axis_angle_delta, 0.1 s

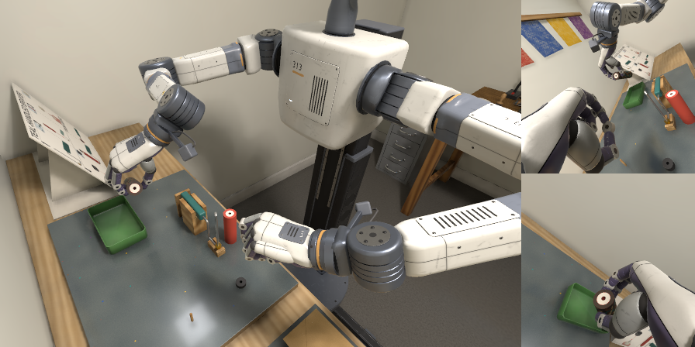R 591 -86 204, 7 -23 -97, 98 -17 11, 26, tips 15 27 124, 23 66 125, 6 68 125, -10 43 56, -22 42 51. L 487 217 208, 22 -47 -86, -36 78 -52, 5, tips 17 -33 106, 18 -61 107, 6 -45 63, -10 -43 56, -22 -42 51. Base. Camera 705 472 647, -52 -59 -62, -77 64 4

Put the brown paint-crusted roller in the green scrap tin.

right position: 1.7 -2.0 -1.1; rotation: -0.91 0.29 0.31 9.8; gripper: 1.1; thumb: 0.2 2.1 -0.6; index: -0.1 -0.9 -0.2; middle: 0.0 -1.0 -0.4; ring: 0.0 0.0 0.0; little: 0.0 0.0 0.0
left position: 0.0 0.0 0.0; gripper: 0.0; thumb: 0.0 -0.5 -0.2; index: 0.1 0.6 -0.3; middle: 0.0 0.0 0.0; ring: 0.0 0.0 0.0; little: 0.0 0.0 0.0
base: 0.0 0.0 0.0
